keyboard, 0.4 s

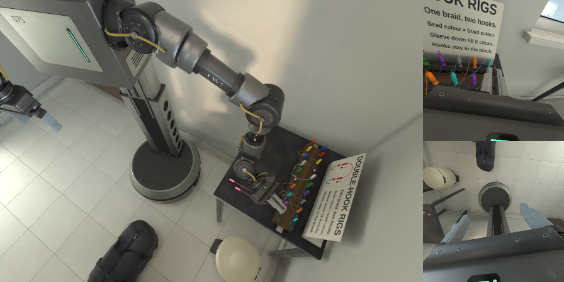R -532 500 355, 0 100 0, -97 0 25, 110. L 246 816 165, 69 34 -65, -69 0 -73, 8. Base. Camera 1689, -2 87 49, 100 3 0

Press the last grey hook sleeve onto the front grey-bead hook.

L> d1 f3 s1 x3
